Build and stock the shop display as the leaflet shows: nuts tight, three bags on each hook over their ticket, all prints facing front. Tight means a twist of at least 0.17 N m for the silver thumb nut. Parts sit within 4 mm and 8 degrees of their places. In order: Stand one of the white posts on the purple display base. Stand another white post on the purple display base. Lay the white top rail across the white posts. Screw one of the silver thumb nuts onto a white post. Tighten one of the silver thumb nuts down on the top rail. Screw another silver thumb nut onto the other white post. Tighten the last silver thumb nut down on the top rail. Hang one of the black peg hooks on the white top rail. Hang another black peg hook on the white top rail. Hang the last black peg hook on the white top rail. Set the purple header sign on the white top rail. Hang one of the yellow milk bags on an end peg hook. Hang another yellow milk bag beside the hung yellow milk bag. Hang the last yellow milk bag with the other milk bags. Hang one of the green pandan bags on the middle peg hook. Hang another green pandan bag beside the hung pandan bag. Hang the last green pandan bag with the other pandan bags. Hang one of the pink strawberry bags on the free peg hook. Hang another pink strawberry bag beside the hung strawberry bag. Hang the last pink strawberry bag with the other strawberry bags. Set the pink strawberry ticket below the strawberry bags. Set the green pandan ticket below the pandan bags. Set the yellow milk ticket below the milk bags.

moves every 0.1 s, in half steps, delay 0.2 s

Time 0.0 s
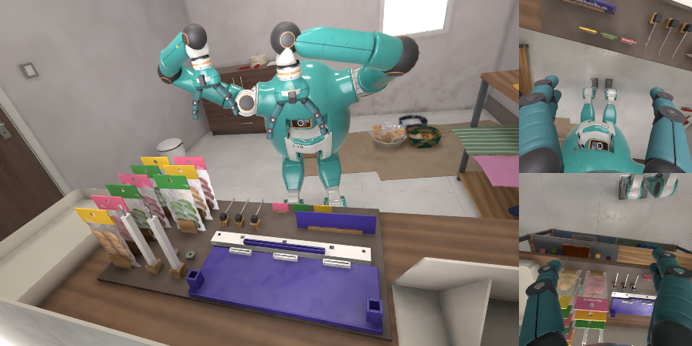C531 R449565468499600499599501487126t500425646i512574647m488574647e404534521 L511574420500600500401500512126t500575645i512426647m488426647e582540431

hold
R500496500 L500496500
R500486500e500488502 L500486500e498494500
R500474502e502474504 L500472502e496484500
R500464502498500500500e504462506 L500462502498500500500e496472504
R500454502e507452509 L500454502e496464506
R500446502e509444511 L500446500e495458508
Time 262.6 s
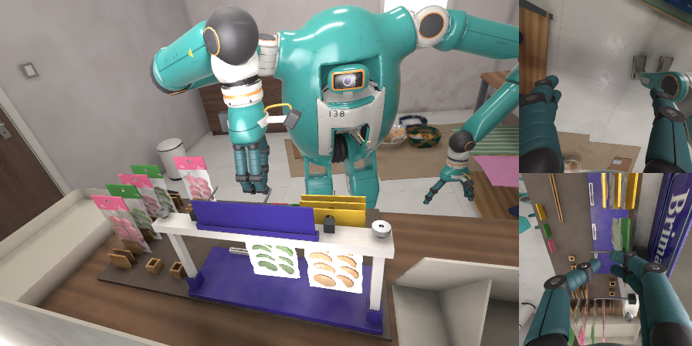C531 R486562350499600498473498404014t500484645i512515646m488515646e441520409 L647678444500600499400500502126t500575645i512426647m488426647e691559452

R407504546e443484574
R405504546498500500500e449484579
R405506546
R405502546498500502500
R405508548
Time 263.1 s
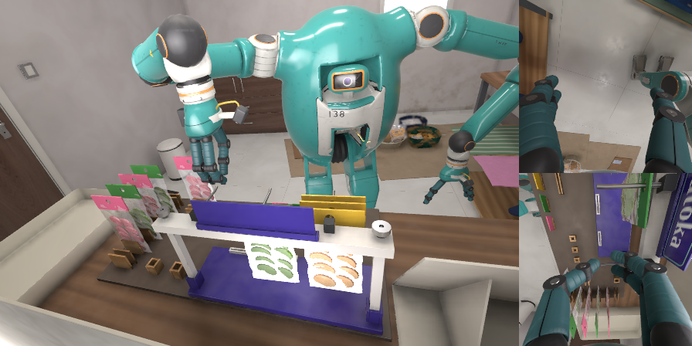C531 R463562362499600497472497404015t500483645i512515646m488515646e426516430 L647678444500600499400500502126t500575645i512426647m488426647e691559452

R405504548498502500500
R403504548498502500500
R403504548498500502500
R403504546498500502500
R405504546
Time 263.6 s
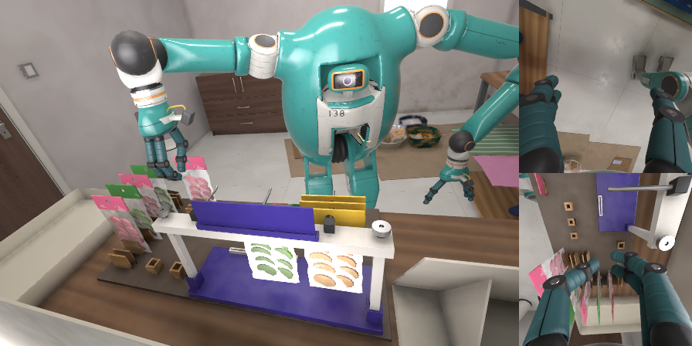C531 R437563374498600495472495404015t500483645i512515646m488515646e420510451 L647678444500600499400500502126t500575645i512426647m488426647e691559452

R405504548498502502500
R405504548
R403504548498500502500
R403504546
R405506546498500502500
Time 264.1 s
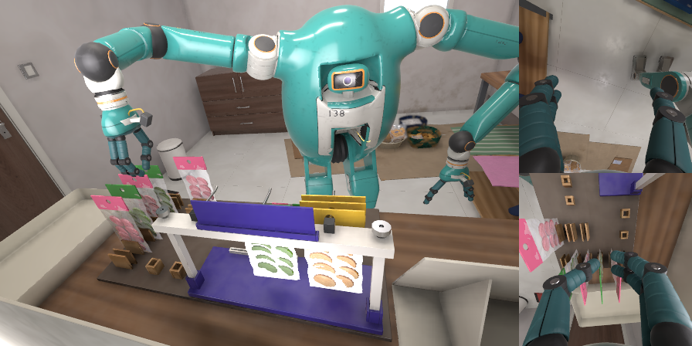C531 R411564386498600494471493405015t500483645i512515646m488515646e420503465 L647678444500600499400500502126t500575645i512426647m488426647e691559452

R411512544498502502500
R426522535
R442532524
R463532514
R480526507
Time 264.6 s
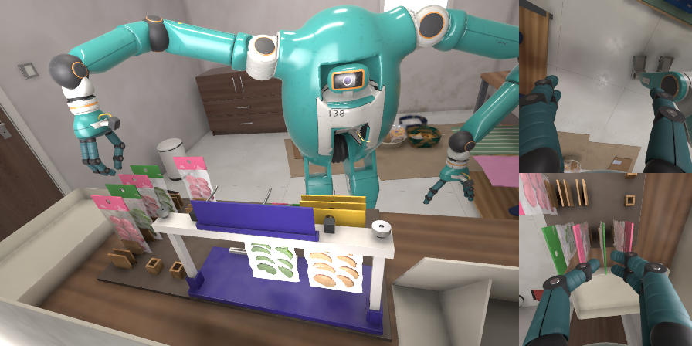C531 R388568397497600492471491405015t500483645i512515646m488515646e421502468 L647678444500600499400500502126t500575645i512426647m488426647e691559452

R492514501
hold
R500500500
hold
R500502500
R500510498
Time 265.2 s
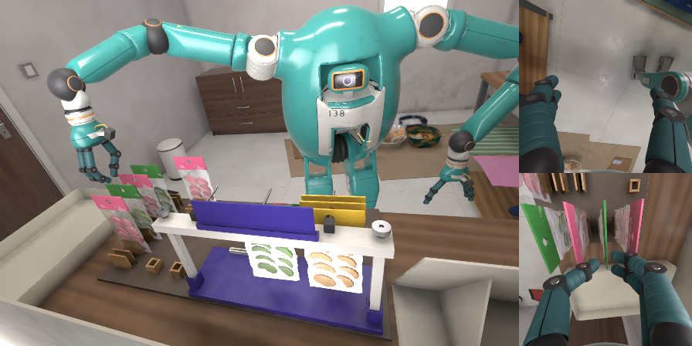C531 R384573398497600492471491405015t500483645i512515646m488515646e420503467 L647678444500600499400500502126t500575645i512426647m488426647e691559452

R500520498
R500526498
R500524498498498498500t500504500i500497500m500496500
R500518496i500496500
R500512498t500504500m500495500
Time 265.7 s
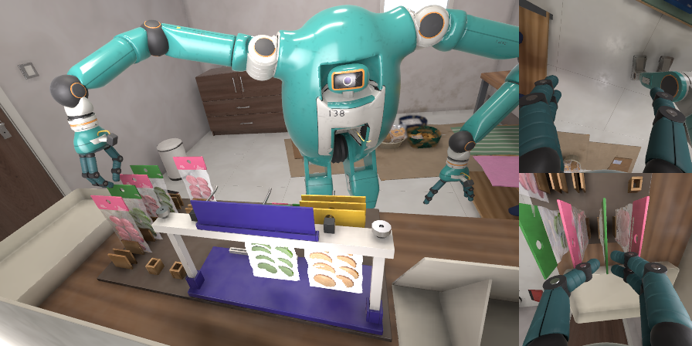C531 R384578397497600491471491405014t500484645i512515646m488515646e420504466 L647678444500600499400500502126t500575645i512426647m488426647e691559452

Rt500504500i500496500m500495500
Rt500504500i500496500m500495500
Rt500504500i500496500m500495500
Rt500504500i500496500m500495500
Rt500499500i500496500m500499500
